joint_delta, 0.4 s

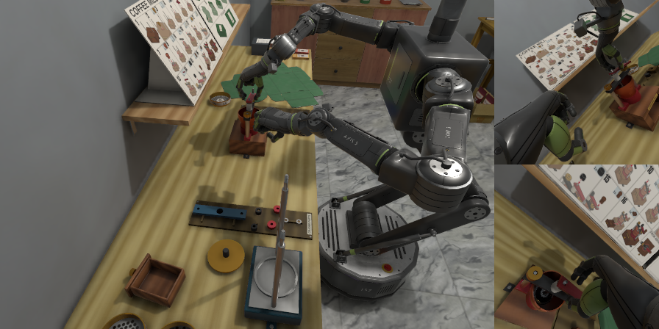R joints 99 16 -97 87 59 -80 78, 584 -30 209, 4 -7 -100, 100 -8 5, 29, tips 15 25 124, 24 69 125, 6 68 125, -10 40 63, -22 39 57. L joints 76 74 -82 123 42 -28 46, 510 213 218, 44 -24 -87, -76 41 -50, 12, tips 17 -27 106, 18 -66 108, 6 -44 74, -10 -40 66, -22 -39 60. Torso joints 359. Base. Camera 448 977 760, 11 -74 -66, -99 -14 0

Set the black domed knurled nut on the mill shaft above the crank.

R531500518494531481477499t500500500i499499500m501500500r500500503l500501501 L499500500500498501501501i500500500m500500500r500500500l500500500 B500500500
